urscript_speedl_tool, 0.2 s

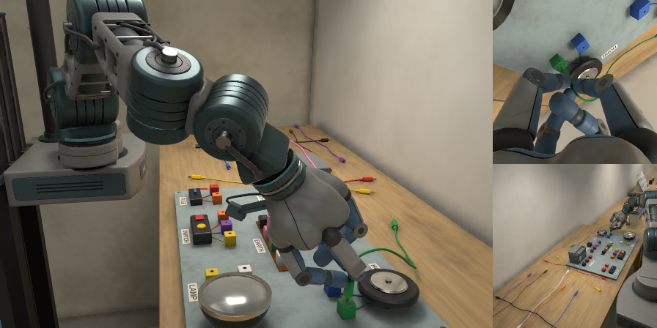R 136 305 492, 57 80 19, 76 -61 23, 0, tips 0 -21 158, 10 0 157, 0 -23 109, -10 0 157. Base. Camera 1247, 0 32 95, 100 -1 0

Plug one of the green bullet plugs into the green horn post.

speedl(in_tool([-0.001, -0.021, 0.015, -0.15, 0.01, 0.00]), a=5)
rq_move(255)
set_thumb([0.000, 0.000, 0.000])
set_index([0.000, 0.000, 0.000])
set_middle([0.000, 0.000, 0.000])
set_ring([0.000, 0.000, 0.000])
set_base([0.000, 0.000, 0.00])
